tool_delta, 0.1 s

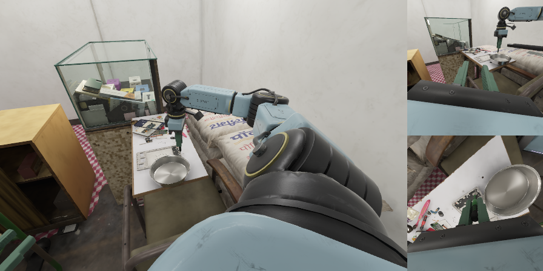R -97 423 566, -1 100 0, -5 0 -100, 12. L -363 363 165, 18 0 98, 95 26 -18, 30. Camera 1236, 0 57 82, 100 0 0

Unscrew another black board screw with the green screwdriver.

R500500502500500500488 L500500500500500500500
